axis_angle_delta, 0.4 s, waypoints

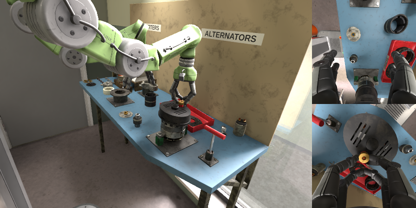R 576 -89 187, 0 0 -100, -61 80 0, 20, tips 18 -17 147, 18 19 147, -18 6 143, -18 -6 143. L 507 161 195, 0 0 -100, 100 0 0, 126, tips 19 74 147, 18 -73 147, -18 -73 147, -18 74 147. Base. Camera 64 -592 500, 54 73 -43, 82 -58 4

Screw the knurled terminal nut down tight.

right position: 0.3 -1.4 0.0; rotation: 0.00 0.00 -1.00 49.1; gripper: 0.4; thumb: 0.0 1.5 -0.5; index: -0.1 -1.9 -0.7; middle: 0.0 -0.7 -0.3; ring: 0.0 0.7 -0.3
left position: 0.0 0.0 0.0; rotation: -0.24 0.04 0.97 0.8; thumb: 0.0 0.0 0.0; index: 0.0 0.0 0.0; middle: 0.0 0.0 0.0; ring: 0.0 0.1 0.0
base: 0.1 0.0 0.0
